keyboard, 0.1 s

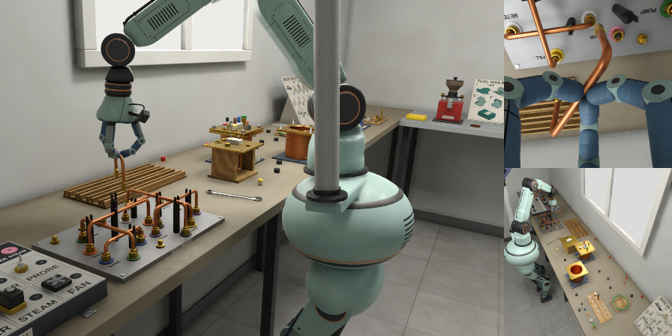R -308 291 1035, -4 100 -1, -91 -4 -41, 2, tips 0 -13 131, 5 4 132, -5 4 132. Base. Camera 1306, 1 28 96, 100 -5 0

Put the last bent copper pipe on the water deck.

> d7 f2 s17 q7 z7
